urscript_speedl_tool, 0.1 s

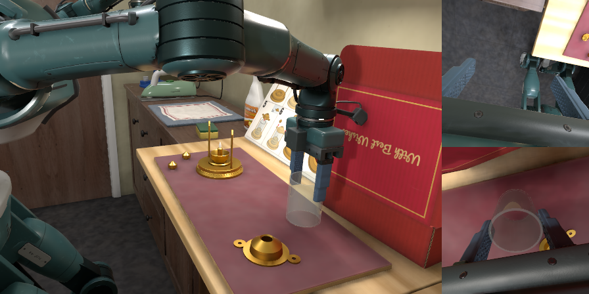R 166 285 596, -1 100 -1, 38 -1 -93, 65. L -227 84 1092, 0 100 0, 37 0 -93, 110. Base. Camera 363, 1 33 94, 100 -2 0

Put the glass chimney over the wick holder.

speedl(in_tool([-0.009, -0.005, -0.025, -0.01, 0.00, 0.04]), a=5) # right
rq_move(115) # right
speedl(in_tool([0.000, 0.000, 0.000, 0.00, 0.00, 0.00]), a=5) # left
rq_move(0) # left
set_base([0.000, 0.000, 0.00])
